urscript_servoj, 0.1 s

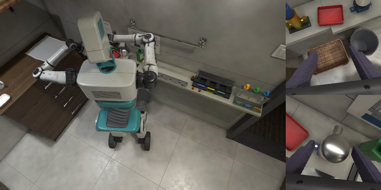R joints 97 0 -99 81 -109 90 87, 541 21 116, 44 -19 -88, -12 -98 15, 88. L joints 37 72 -26 128 -100 77 11, 445 259 149, 43 -31 -85, -59 -81 -1, 75. Torso joints 302. Base. Camera -532 -294 1111, 52 9 -85, 8 -99 -6
servoj([1.6886, -0.0039, -1.7236, 1.4133, -1.9091, 1.5671, 1.5138]) # right
rq_move(79) # right
servoj([0.6522, 1.2635, -0.4591, 2.2417, -1.7432, 1.3444, 0.1903]) # left
rq_move(105) # left
set_torso([0.302])
set_base([0.000, 0.000, 0.0000])

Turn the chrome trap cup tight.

servoj([1.6638, 0.0219, -1.6622, 1.2571, -1.7261, 1.5304, 0.9543]) # right
set_base([0.000, 0.000, -0.0002])
